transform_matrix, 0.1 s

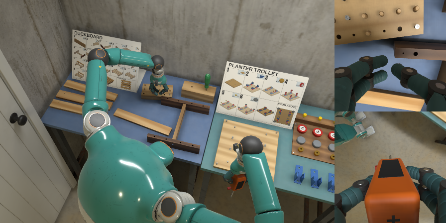R 267 -301 369, -2 0 -100, 89 -46 -2, 35, tips 0 -25 144, 12 27 146, -12 28 146. L 476 370 109, 1 -1 -100, 53 -85 1, 4, tips 0 10 143, 12 -12 145, -12 -11 145. Base. Camera -256 -487 1483, 40 43 -81, 73 -69 -1
right matrix: 0.460 0.888 -0.022 0.267 0.888 -0.460 -0.004 -0.301 -0.014 -0.017 -1.000 0.369; gripper: 0.035; thumb: 0.000 -0.025 0.144; index: 0.012 0.027 0.146; middle: -0.012 0.028 0.146
left matrix: 0.851 0.526 0.009 0.476 0.526 -0.850 -0.007 0.370 0.004 0.011 -1.000 0.109; gripper: 0.004; thumb: 0.000 0.010 0.143; index: 0.012 -0.012 0.145; middle: -0.012 -0.011 0.145
base: 0.000 0.000 0.000

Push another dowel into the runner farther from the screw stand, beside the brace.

right matrix: 0.460 0.888 -0.022 0.267 0.888 -0.460 -0.005 -0.300 -0.015 -0.017 -1.000 0.370; gripper: 0.020; thumb: 0.000 0.009 0.127; index: 0.012 -0.003 0.134; middle: -0.012 -0.004 0.134
left matrix: 0.850 0.526 0.010 0.482 0.526 -0.850 -0.003 0.411 0.007 0.008 -1.000 0.101; gripper: 0.011; thumb: 0.000 0.016 0.145; index: 0.012 -0.014 0.147; middle: -0.012 -0.015 0.147
